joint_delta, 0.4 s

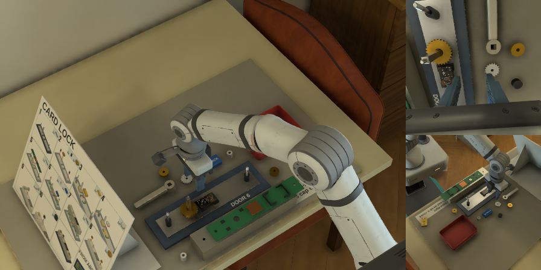R joints -22 33 89 0 58 -74, 599 222 854, 0 0 -100, 99 12 0, 44. Torso joints 353. Camera -289 591 2261, 56 -25 -79, -45 -89 -3

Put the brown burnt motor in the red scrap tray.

R486433608500460515500
